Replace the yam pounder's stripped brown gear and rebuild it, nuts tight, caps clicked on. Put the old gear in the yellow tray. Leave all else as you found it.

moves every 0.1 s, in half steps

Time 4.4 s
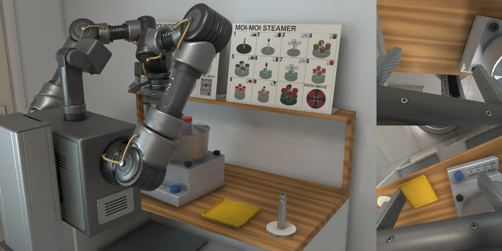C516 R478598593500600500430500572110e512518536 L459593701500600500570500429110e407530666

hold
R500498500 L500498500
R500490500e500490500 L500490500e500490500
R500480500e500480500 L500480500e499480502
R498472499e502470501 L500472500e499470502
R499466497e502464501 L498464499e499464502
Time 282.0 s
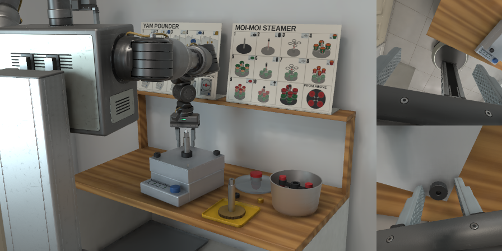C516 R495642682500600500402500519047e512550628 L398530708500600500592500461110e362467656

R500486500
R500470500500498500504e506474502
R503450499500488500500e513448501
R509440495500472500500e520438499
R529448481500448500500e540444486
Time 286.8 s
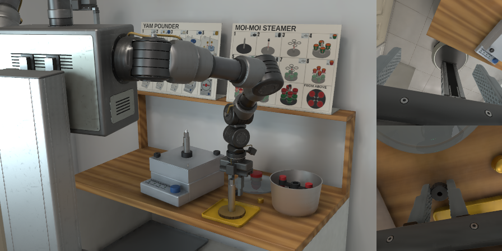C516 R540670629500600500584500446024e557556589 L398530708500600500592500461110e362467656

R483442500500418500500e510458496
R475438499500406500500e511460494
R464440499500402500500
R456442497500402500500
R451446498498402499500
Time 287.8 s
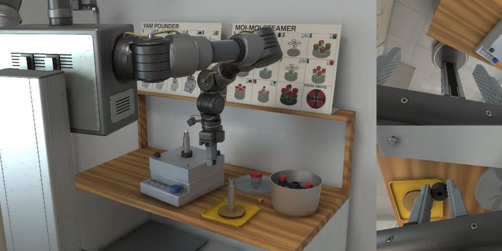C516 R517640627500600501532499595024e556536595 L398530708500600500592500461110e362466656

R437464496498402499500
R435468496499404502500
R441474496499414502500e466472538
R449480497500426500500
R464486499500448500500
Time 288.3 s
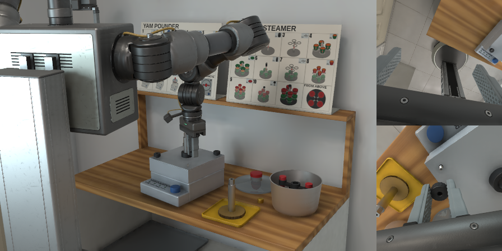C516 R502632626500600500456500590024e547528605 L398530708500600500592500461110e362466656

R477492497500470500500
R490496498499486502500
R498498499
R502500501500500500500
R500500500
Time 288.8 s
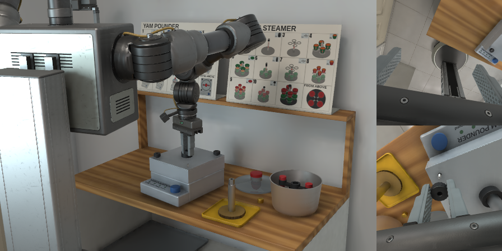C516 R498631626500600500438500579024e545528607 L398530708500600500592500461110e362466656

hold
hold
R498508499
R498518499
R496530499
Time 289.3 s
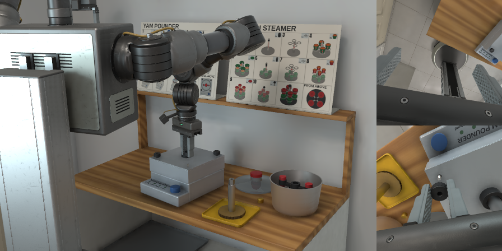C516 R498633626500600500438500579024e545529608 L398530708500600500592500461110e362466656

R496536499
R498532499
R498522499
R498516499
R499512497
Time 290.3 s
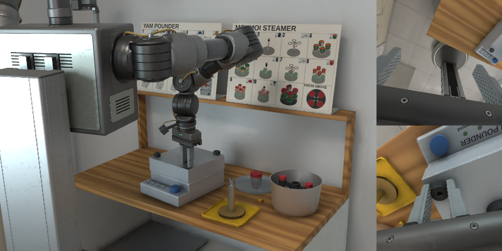C516 R497641626500600500442500581024e544537609 L398530708500600500592500461110e362466656

R498500499500594500500e503506499
R500500500500610500500
R501500498500610500500
R499500497500612500500
R500500496500612500500
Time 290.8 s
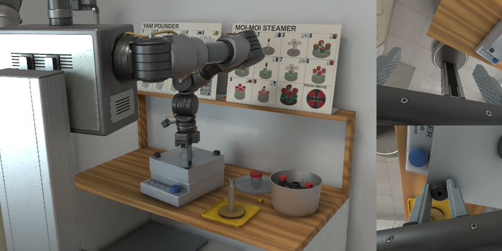C516 R497641626500600500531500595024e545539608 L398530708500600500592500461110e362467656

R500500496500610500500e503506497
R500500494500612500500
R499500493500612500500
R499500493500612500500
R497500492500612500500
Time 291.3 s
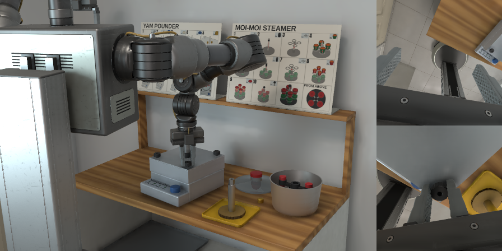C516 R498641627500600500600500510024e546542606 L398530709500600500592500461110e362467656

R495500491500612500500e503508497
R495500491500612500500e501508498
R493500491499610502500e501510496
R493500491499612502500e499512497
R492500493499612502500e504512495
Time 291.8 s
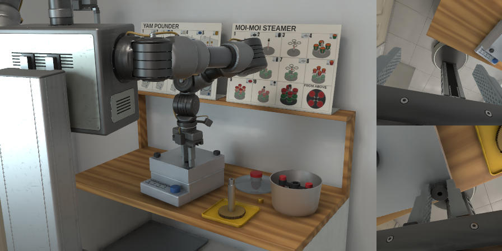C516 R498641627501600501557500418024e547545605 L399530708500600500592500461110e362466656

R490500492499612502500e501514496
R490500494499612502500e501516496
R490500494501610503500e501510496
R489500496501612503500e497496503
R488500497501610503500e499490504
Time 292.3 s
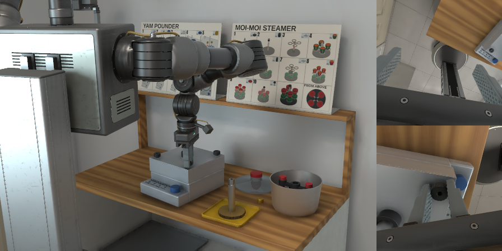C516 R498641626501600500466500406024e547546605 L399530708500600500592500461110e362466656

R490500498501612503500
R490500498501614503500
R491500501501614503500e501510496
R491500501502610501500e501510498
R493500501502604501510e501512496
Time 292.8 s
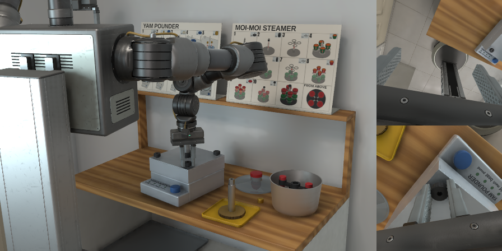C516 R498641626501600499400501493024e547547604 L398530708500600500592500461110e362467656

R493500501502566501500
R495500502502522501500
hold
hold
R501500498500500500500
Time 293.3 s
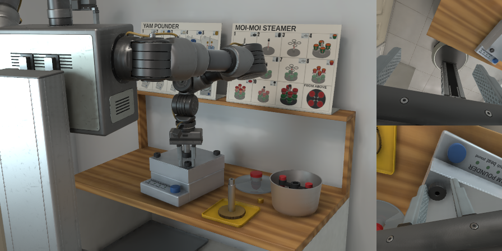C516 R497641626500600500401500512034e548549604 L398530708500600500592500461110e362467656

hold
hold
hold
R499500502500450500500
R500500500500400500500e499488504
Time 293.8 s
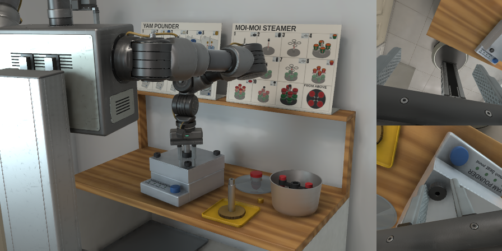C516 R497642626500600500401500487034e548549604 L398530708500600500592500461110e362467656

R500498500500384500500
R500498500500382500500
R500500500500382500500e501488503
R500500500500382500500
R500500500500382500500
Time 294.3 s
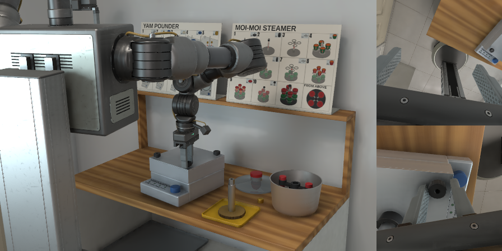C516 R497641626500600500468500405034e547545605 L398530708500600500592500461110e362467656

R501500498500382500500e496486505
R501500498500382500500
R500500500500380500500
R499500502500382500500
R500498500500382500500e496488505
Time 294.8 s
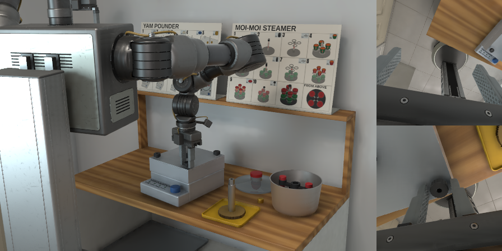C516 R497641626500600500571500430034e546543606 L398530708500600500592500461110e362466656

R500500500500380500500
R498500499500382500500e494482509
R500500500500382500500
R500498500500382500500
R501498498500380500500
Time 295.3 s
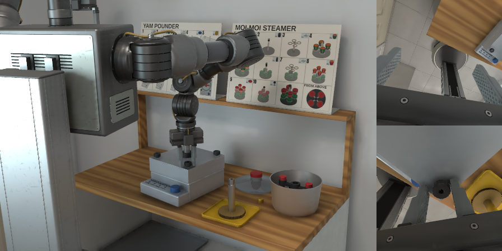C516 R497641626500600500594500533034e545539608 L398530708500600500592500461110e362467656

R501500498500380500500e497488503
R500500500500384500500
R500500500500382500500e494486509
R498500499499382502500
R500500500499390502466
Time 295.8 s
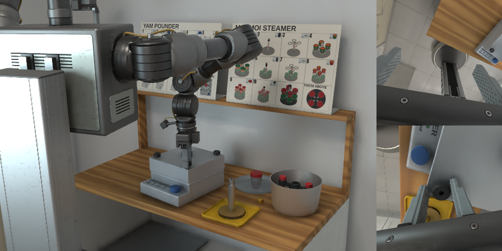C516 R497641626500600500512500599034e543536609 L398530708500600500592500461110e362467656

R500500500500432500500
R500500500500474500500
R500500500500496500500
hold
hold
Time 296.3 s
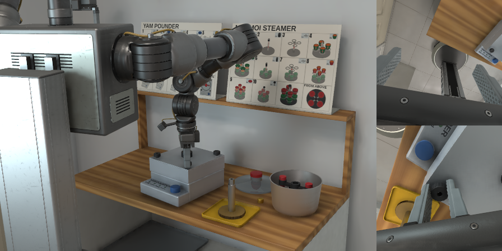C516 R497642626500600500492500600023e543535610 L398530708500600500592500461110e362466656

R501500496500508500500
R501500496500550500500e500500500
R501500496500594500500
R501500496500616500500
R500500496500620500500
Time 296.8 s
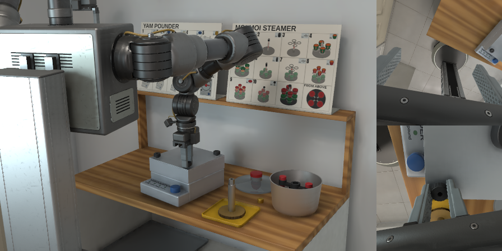C516 R497642627500600500557500582023e544537609 L398530708500600500592500461110e362466656

R500500494500620500500e506510496
R499500493500620500500
R499500493500618500500
R497500490500620500500
R496500490500620500500e506508496
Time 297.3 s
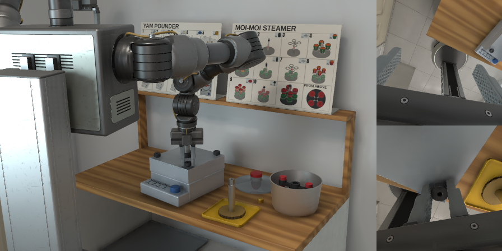C516 R498642627500600501599500485023e546540607 L398530709500600500592500461110e362467656

R495500491499620502500
R493500491499620502500
R493500491499620502500
R490500492499620502500e503512497
R490500492499620502500e503510497
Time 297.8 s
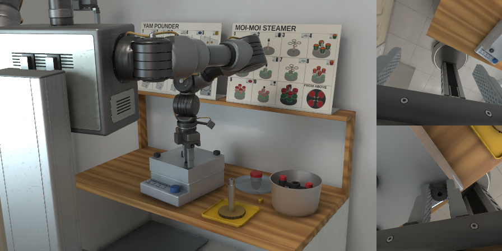C516 R498642627501600501540500408023e546543606 L399530708500600500592500461110e362467656

R490500494499620502500e501510498
R489500496501620503500
R489500496501620503500
R488500497501620503500
R490500498501620503500e501510496
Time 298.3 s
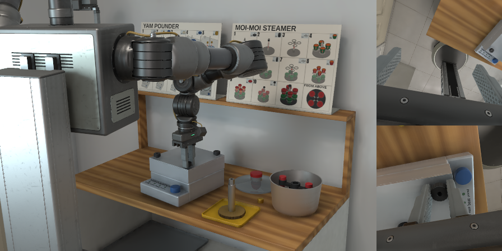C516 R498642626501600499427500432023e547546605 L399530708500600500592500461110e362466656

R489500500501620503500
R491500501502620501500
R493500501502612501511
R493500501502570501500
hold
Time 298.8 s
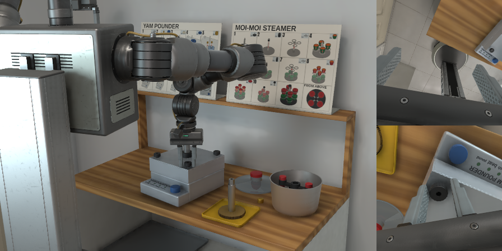C516 R497642626500600499401500512034e548549604 L398530708500600500592500461110e362467656

hold
hold
hold
hold
hold
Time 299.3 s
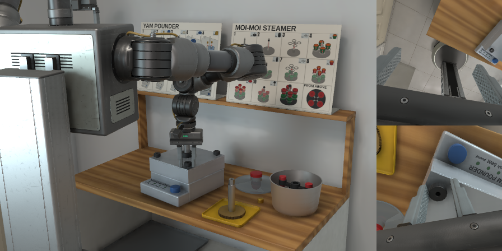C516 R497642626500600500401500512034e548549604 L398530708500600500592500461110e362467656

R500498500500452500500e499488504
R500498500500402500500
R499500502500384500500
R500500500500380500500
R500500500500380500500e498486506
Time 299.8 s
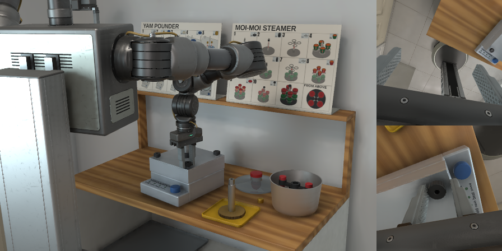C516 R497642626500600500430500428034e547547605 L398530708500600500592500461110e362467656

R500500500500382500500
R500500500500382500500
R501498498500382500500e499484504
R501498498500382500500
R500500500500382500500
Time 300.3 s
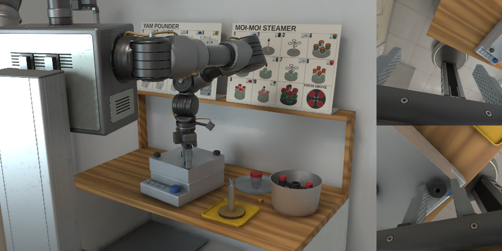C516 R497642626500600500533500406034e546543606 L398530708500600500592500461110e362466656

R499500502500382500500
R500500500500380500500e495484507
R500500500500382500500
R498500499500382500500
R500500500500382500500
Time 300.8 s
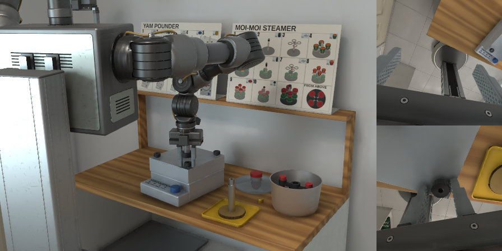C516 R497642626500600500598500478034e545541607 L398530708500600500592500461110e362466656

R500498500500382500500e493486506
R500498500500382500500
R501500498500382500500
R500500500499382502500e498484506
R500500500499382502500
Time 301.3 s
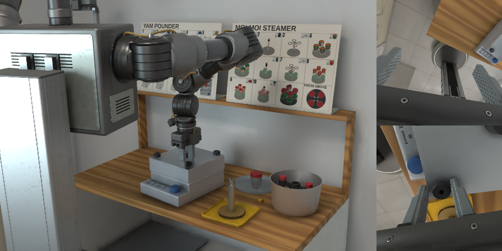C516 R497642626500600500554500584034e544537609 L398530708500600500592500461110e362467656

R500500500500380500500
R500500500500390500466
R500500500500432500500
R500500500500476500500
R500500500500496500500
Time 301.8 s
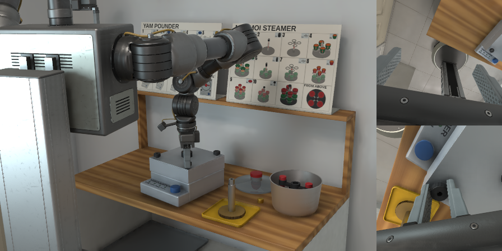C516 R497642626500600500492500600024e543535610 L398530708500600500592500461110e362467656

hold
hold
R499500497500508500500
R499500497500550500500e498500499
R500500496500594500500
R500500496500616500500
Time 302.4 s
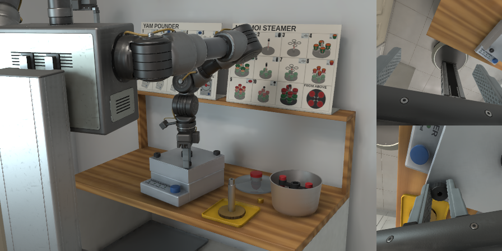C516 R497642626500600500527500596024e543536610 L398530708500600500592500461110e362466656

R500500496500620500500
R500500494500620500500e504512495
R499500493500620500500
R499500493500618500500
R497500492500620500500e504514495
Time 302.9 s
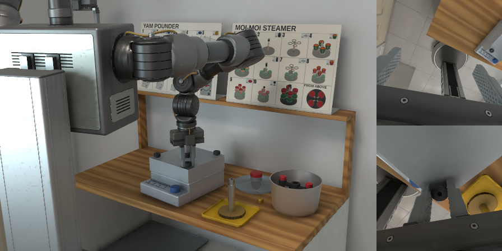C516 R498642627500600500598500518024e545539608 L398530709500600500592500461110e362466656

R495500491500620500500
R495500491500620500500
R493500491499620502500e504510495
R492500493499618502500
R490500492499620502500
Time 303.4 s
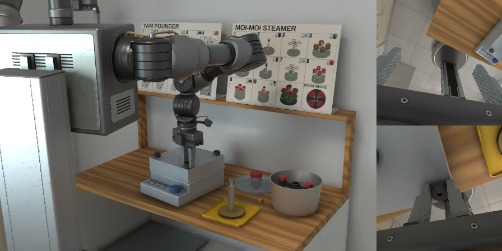C516 R498642627501600501559500419024e546542606 L398530708500600500592500461110e362466656

R490500494499620502500
R490500494499618502500e501510498
R489500496499618502500e500506500
R491500496499620502500
R490500498501620503500
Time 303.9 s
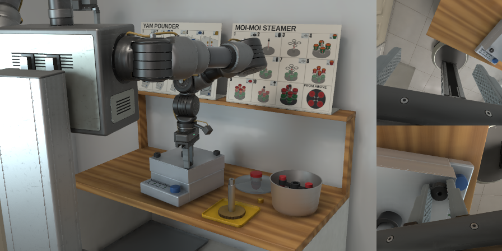C516 R498642626501600500453500411024e547545605 L398530708500600500592500461110e362467656

R490500498501620503500
R492500499501620503500e502512494
R492500499502620501500e501506498
R493500501502612501511
R493500501502572501500
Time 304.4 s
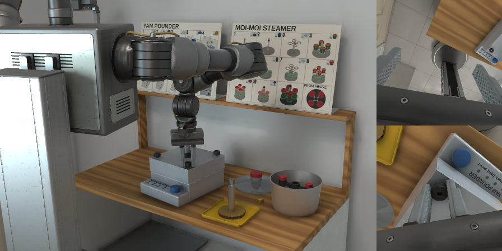C516 R498642626501600500400501501024e548548604 L398530708500600500592500461110e362466656

hold
R498500499500504500500
hold
hold
hold
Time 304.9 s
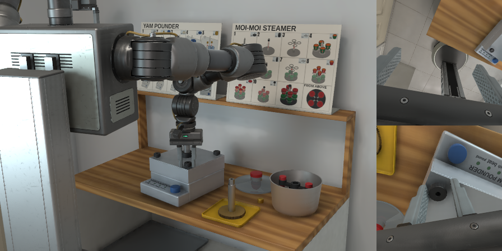C516 R497642626500600500401500512035e547549604 L398530708500600500592500461110e362466656

hold
R500498500500450500500
R500498500500402500500
R500500500500384500500e499490504
R500500500500382500500
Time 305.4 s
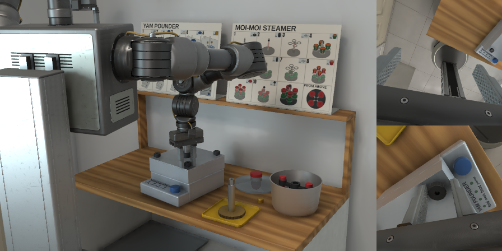C516 R497642626500600500416500445035e547548604 L398530708500600500592500461110e362466656

R500500500500382500500
R498500499500382500500e498486506
R500500500500382500500
R500498500500382500500
R500500500500382500500e495484507
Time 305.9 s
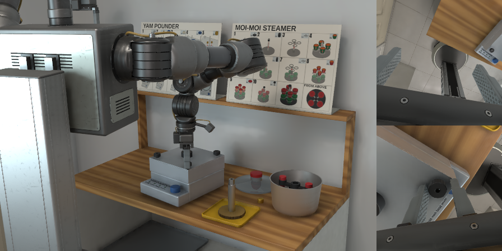C516 R497642626500600500512500401035e547545605 L398530708500600500592500461110e362467656

R500500500500382500500
R500500500500380500500
R500500500500382500500
R500500500500384500500
R500498500500382500500e495482507
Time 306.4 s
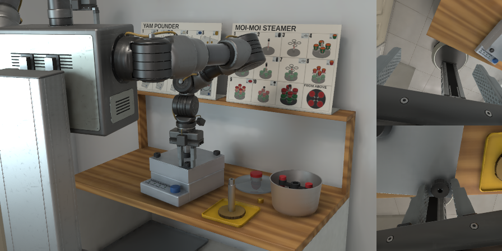C516 R497642626500600500595500467035e546542607 L398530708500600500592500461110e362467656

R500498500500382500500
R500500500500382500500
R501500498500382500500
R500500500500382500500e495484507
R500500500500384500500
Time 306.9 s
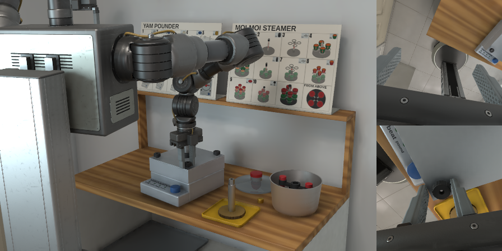C516 R497642626500600500571500571035e544538609 L398530708500600500592500461110e362467656

R500500500500382500500
R498500499499382502500
R500500500500388500466e493486508
R500498500500430500500
R501498498
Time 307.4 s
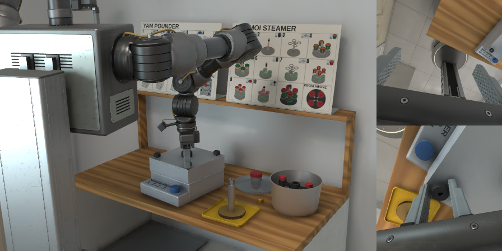C516 R497642626500600500492500600025e543535610 L398530708500600500592500461110e362467656

R501500498
hold
hold
R501500498500508500500
R501500498500550500500
R501500496500594500500
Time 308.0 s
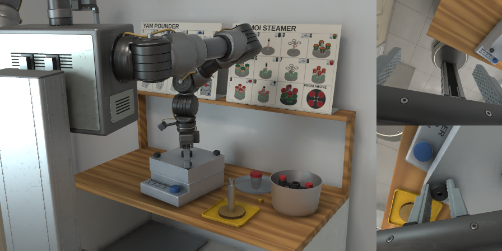C516 R497642626500600500499500600024e543535610 L398530708500600500592500461110e362467656

R501500496500614500500
R500500496500620500500e509510495
R500500494500620500500
R499500493500620500500
R499500493500620500500e507512494
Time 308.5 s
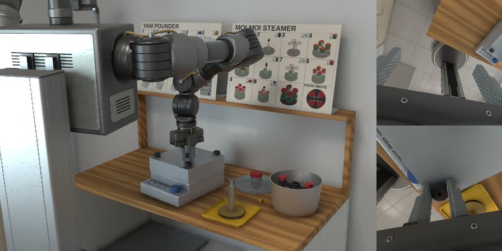C516 R497642627500600500592500540024e545539608 L398530708500600500592500461110e362466656

R497500490500620500500
R496500490500618500500
R495500491499620502500e504510495
R493500491499620502500
R493500491499618502500
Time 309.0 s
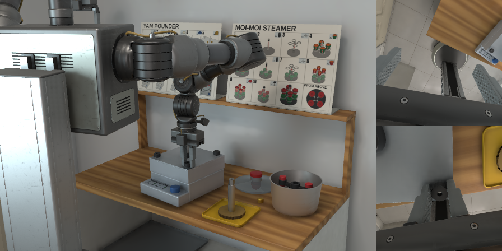C516 R498642627501600501583500444024e546542607 L398530708500600500592500461110e362467656

R490500492499618502500
R490500492499618502500e504514495
R490500494499620502500e501510498
R489500496501618503500e501512496
R489500496501620503500e505514493
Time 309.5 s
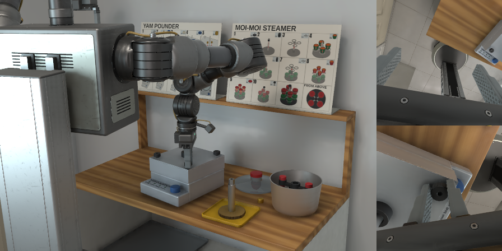C516 R498642626501600500486500401024e547545606 L399530708500600500592500461110e362467656

R488500497501616503500e507514492
R490500498501606503500e502514494
R489500500501592503500e501510496
R492500499501574503500
R494500498501562503500
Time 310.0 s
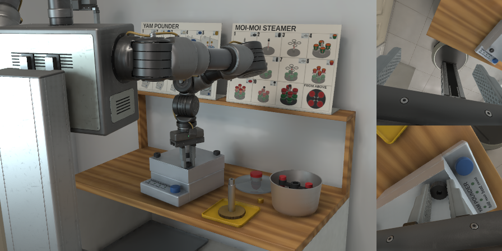C516 R498642626501600500409501459024e547547604 L398530708500600500592500461110e362467656

R494500498499548502500
R494500498500536500500
R494500498500520500500
hold
hold
